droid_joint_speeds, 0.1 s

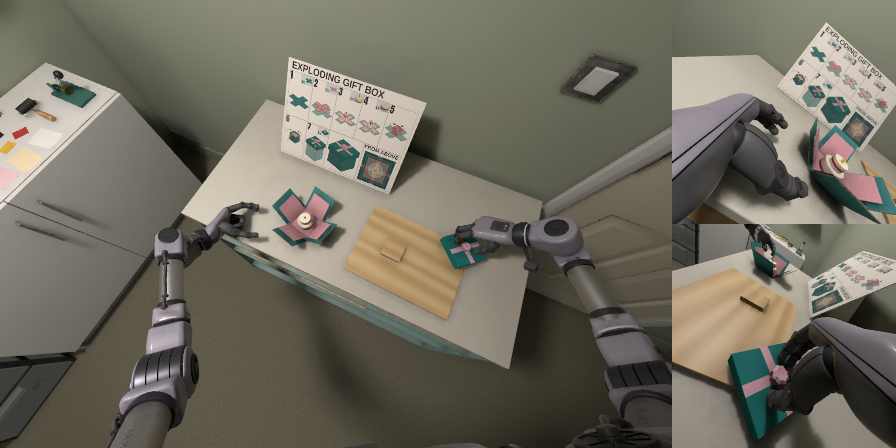R joints -9 50 70 -80 62 99, 382 -437 46, -3 13 -99, 68 73 8, 43, tips 15 18 124, 23 76 125, 5 76 125, -11 40 66, -27 37 60. L joints 22 15 59 86 -62 -8, 571 182 49, -8 -94 -34, -99 6 9, 78, tips 15 0 125, 25 -93 125, 5 -94 125, -11 -40 66, -27 -37 60. Torso joints 676. Base. Head -10 68. Camera 216 -10 804, 37 -7 -93, -17 -98 0

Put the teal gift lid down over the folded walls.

[0.00, 0.00, 0.00, 0.00, 0.00, 0.00, 0.72, 0.000, 0.034, 0.000, -0.006, -0.031, 0.000, 0.000, -0.035, 0.000, 0.000, 0.000, 0.000, 0.000, 0.000, 0.000, 0.00, 0.00, 0.00, 0.00, 0.00, 0.00, 0.18, 0.000, 0.000, 0.000, 0.000, 0.000, 0.000, 0.000, 0.000, 0.000, 0.000, 0.000, 0.000, 0.000, 0.000, 0.000, 0.000, 0.000, 0.000, 0.00, 0.00, 0.00]
